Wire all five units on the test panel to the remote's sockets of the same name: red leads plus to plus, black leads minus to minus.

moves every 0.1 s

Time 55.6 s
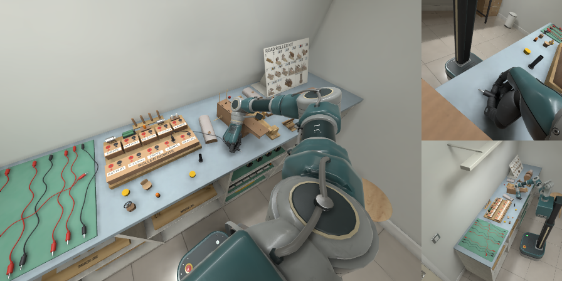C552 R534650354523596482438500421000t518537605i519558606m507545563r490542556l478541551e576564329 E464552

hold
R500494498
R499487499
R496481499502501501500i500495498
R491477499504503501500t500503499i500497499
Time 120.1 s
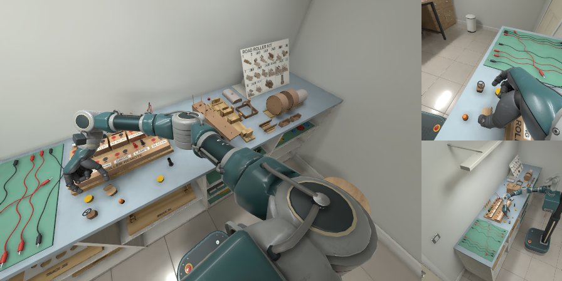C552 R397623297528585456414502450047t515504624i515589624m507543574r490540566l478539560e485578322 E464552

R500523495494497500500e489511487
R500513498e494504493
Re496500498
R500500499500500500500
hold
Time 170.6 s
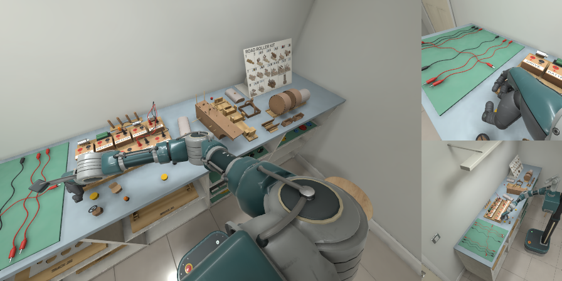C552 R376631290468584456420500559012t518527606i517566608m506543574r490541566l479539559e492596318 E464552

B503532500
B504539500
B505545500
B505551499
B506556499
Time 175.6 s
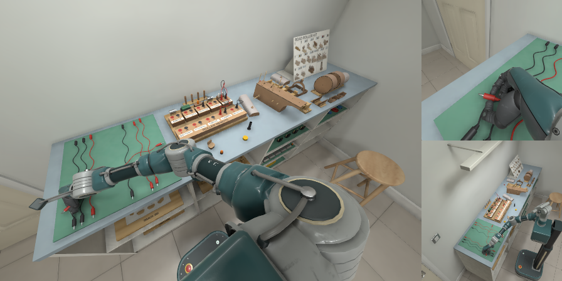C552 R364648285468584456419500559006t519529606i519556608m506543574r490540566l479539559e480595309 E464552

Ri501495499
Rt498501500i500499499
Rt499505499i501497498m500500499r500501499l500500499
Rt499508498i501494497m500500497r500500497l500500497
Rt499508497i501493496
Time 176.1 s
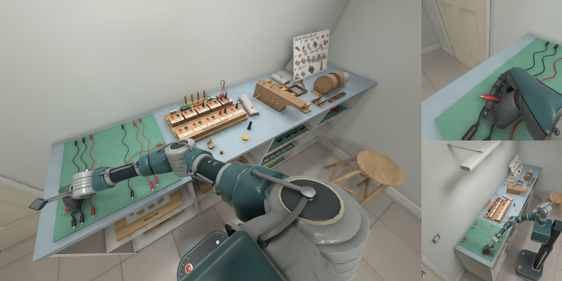C552 R364648285468584456419500559002t519532606i519554608m506543573r490540565l479539558e480595309 E464552

Rt499508497i501491496m500500497r500500497l501501497
Rm500500497r500500497
Ri502490495m500500497l501501498
Rt499508496m500500497r500500497l500500498
hold
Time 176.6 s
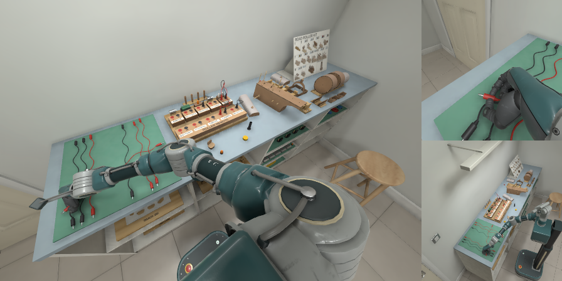C552 R364648284468584456419500558001t520533607i519554609m506544568r490540561l479540554e480595309 E464552

Rt499507496m500500498l500500498
Rt499503498i501497496m500500501r500500501l500500501
Rt498498500i499506498m500501504r500500502
Rt497495500i498511499m500500506l501499505
Rt497494500i498511500m500500503r500500502
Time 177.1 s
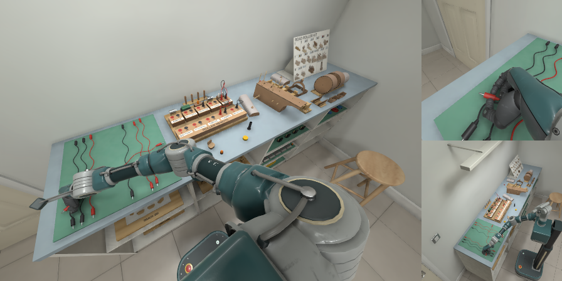C552 R364648284468584456419500559005t519532606i518560607m506544571r490540561l478540555e480595309 E464552

Rt497494501m500500502r500500503l500500504
Rt498495501i500502500m500500502r500500504l500500502
Rt498496501m500500503r500500505l500500502
Rt498496502m500500502r500501505
Rl501500501
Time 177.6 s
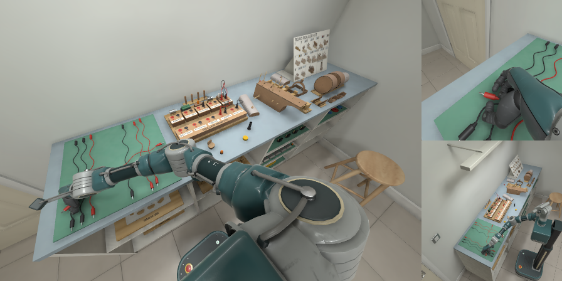C552 R364648284468584456419500559012t518528605i518566608m506544574r490539565l478539560e480595309 E464552

Rt498497502r500503504
hold
hold
Rl500500499
Rt499497502
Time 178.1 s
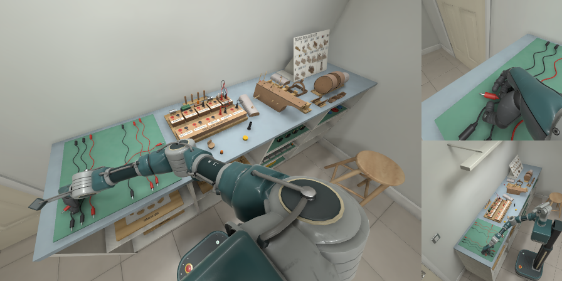C552 R364648284468584456419500559012t517528606i518566608m506544574r490540567l479539560e479595309 E464552

Rt500502501i500495500r500500499
hold
Rt500503500i500495500
Rt500503500i500495500
Rt500503500i501495500
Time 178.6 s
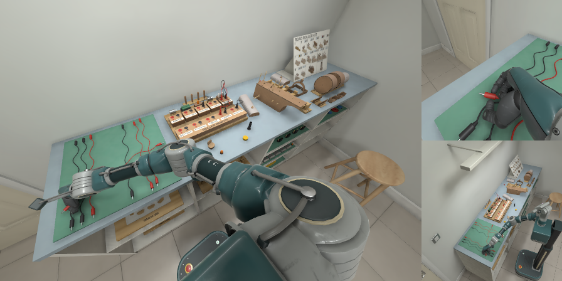C552 R364648284468584456419500558006t518531606i518560608m506544574r490540567l479539559e479595309 E464552

Rt500503500i501495500
Rt500504500i501495500
Ri500495500
Rt499502500i500498499r500500499
Rt500505498i501494496m500500497r500500497l500500498
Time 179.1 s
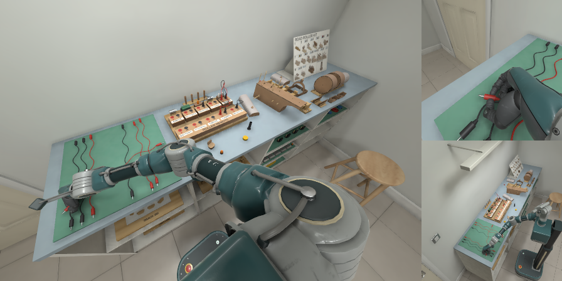C552 R364648284468584456419500558001t518533606i518556609m506544574r490540566l479539559e479595309 E464552

Rt500509497i502491495
Rt500508496m500500497r500500497l501500497
Rm500500497r500500497
Rt499509496m500500497r500500497l501501498
Rm500500497r500500497l500500498
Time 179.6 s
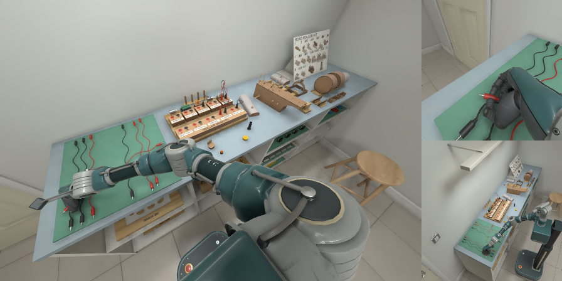C552 R364648284468584456419500558001t519534606i519555608m507544569r490541563l479540556e480595309 E464552

hold
Ri501491495m500500497r500500497l500500498
hold
Rt499507497i501493496
Rt499502498i500500498m500500502r500500502l500500502
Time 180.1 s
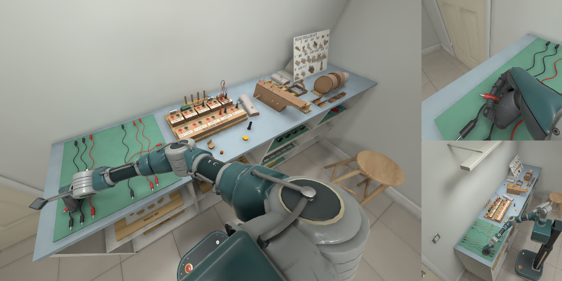C552 R364648284468584456419500558000t519534606i519555608m507544566r490540560l479540553e480595309 E464552

Rt498496500i499508499m500498505r500500504l501498503
Rt498494502i499510500m500500507r500499504l500499505
Rt498493502i499510500r500499504
Rt498493501i499504500m500501504l500501503
Ri500501500r500501504
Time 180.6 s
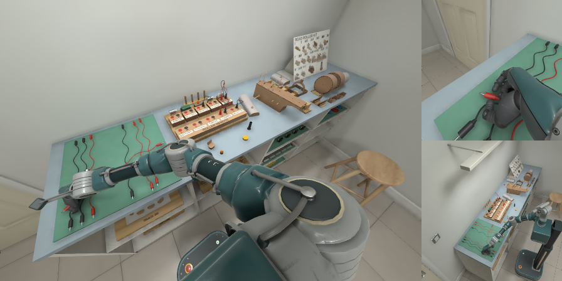C552 R364648284468584456419500559010t518530606i517567608m507543573r490538563l478539559e480595309 E464552

Rt498495501
Rt498496502r500502504
Rr500502504
Rr499503504
hold
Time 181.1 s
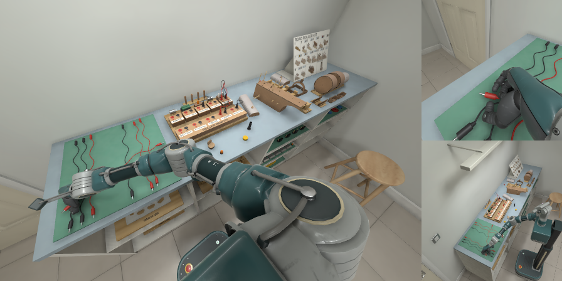C552 R364648284468584456419500559012t517528606i518566608m507543574r490540567l479539560e479595309 E464552

hold
Rt499496502r500502502
Rt499497502i500498500r500501501
Rt500502501i500495500r500500499
hold
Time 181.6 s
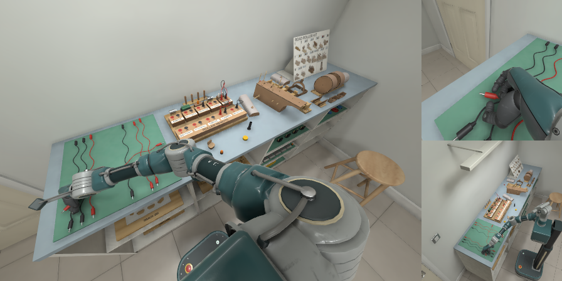C552 R364648284468584456419500559011t517528606i518564608m507543574r490540567l479539560e479595309 E464552

Rt500503500i500495500
Rt500503500i501495500
Rt500503500i501495500
Rt500504501i501495500
Rt499504501i500495500
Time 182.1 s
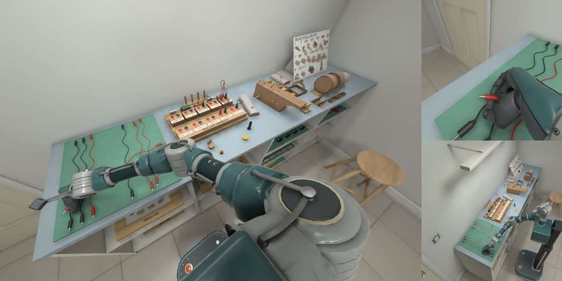C552 R364648284468584456419500558003t518532606i519557608m507543574r490540566l479539560e479595309 E464552

Ri500499500
Rt499503499i500497498m500500499r500500499
Rt500506497i501493496m500500497r500500497l500500498
Rt500508496i502491495l501500497
Rt500508496m500500497r500500497
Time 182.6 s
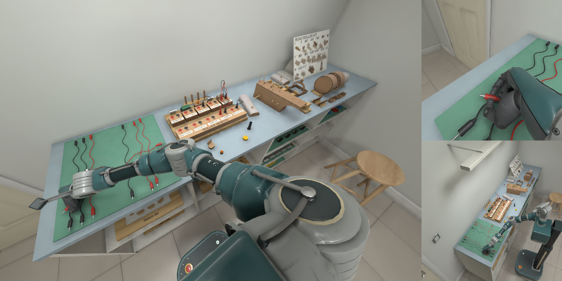C552 R364648284468584456419500558001t519534606i519555608m507544572r490541564l479539558e480595309 E464552

Rm500500497r500500497l501501498
Rm500500497l501500498
Rm500500497r500500497l500500498
hold
Rm500500497r500501497l500500498
R501501499
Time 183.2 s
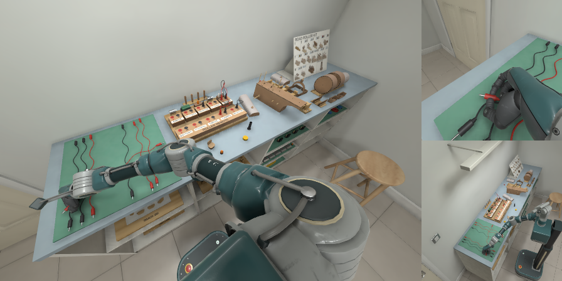C552 R364648284468584456419500558001t519534606i519555608m507544566r490541560l478540554e480595309 E464552

R501497499m500500497r500501497l500501498
R500489498501500500500
R500479496502499500500
R499464495507497500500t500508496m500501499r500501498l500501498e495480509
R498450494512493501500e492469512
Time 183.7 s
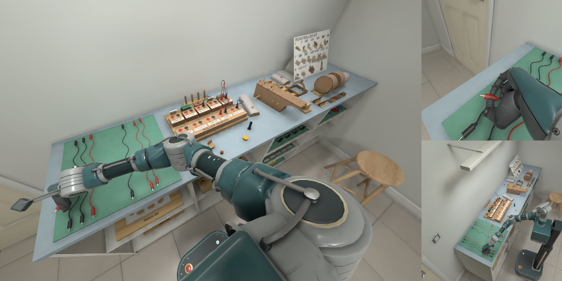C552 R364636283469587461417496556001t519534607i519555608m507544563r490542557l478541551e479591311 E464552

R498443493515491501500e490463512
R499443492516491500500
R499443491517492500500
R499442491516492500500
R500443490516491500500e491457502
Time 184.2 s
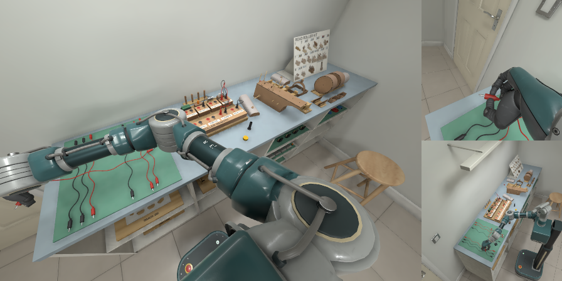C552 R363606280473595484410481538001t519534607i519555608m507545563r490543556l478542551e474571315 E464552

R500443491516491501500e492450501
R501443492516491501500
R502444494516491500500e497448497
R505447498516491500500e500452497
R508450504516492500500e505460499
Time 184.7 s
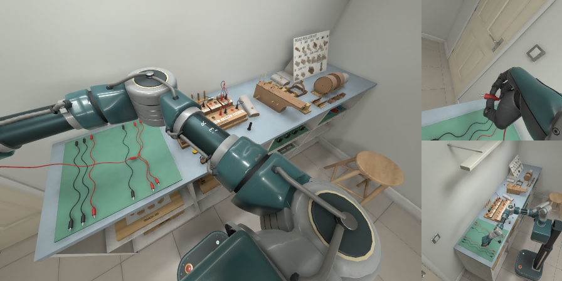C552 R364577279473596508405472515001t519534607i519555608m507545563r490543556l478542551e472544315 E464552

R514458514516492500500e514471507
R520464522516491501500e521475514
R527473530515491501500e529482521
R531480536515492501500e535486524
R533485540515492500500
